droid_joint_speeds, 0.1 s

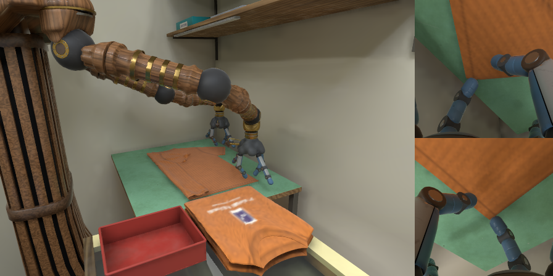R joints 37 76 -110 76 81 -68 41, 758 -242 861, 0 0 -100, 100 3 0, 36, tips 0 -28 179, 144 0 160, 0 28 179, -145 0 158. L joints -19 62 69 44 -56 -82 -12, 867 266 864, -1 0 -100, -98 -17 0, 35, tips 0 28 179, 140 0 163, 0 -27 179, -144 0 159. Torso joints 451. Base. Camera 88 -1196 1377, 41 87 -28, 90 -43 -3

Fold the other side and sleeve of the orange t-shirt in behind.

[-0.03, -0.06, -0.01, -0.09, -0.03, 0.03, -0.05, 0.82, 0.000, 0.000, 0.000, 0.000, 0.000, 0.000, 0.000, 0.000, 0.000, 0.000, 0.000, 0.000, 0.15, 0.02, -0.04, -0.31, -0.02, 0.14, 0.13, 0.82, 0.000, 0.000, 0.000, 0.000, 0.000, 0.000, 0.000, 0.000, 0.000, 0.000, 0.000, 0.000, 0.000, 0.000, 0.000, 0.00]
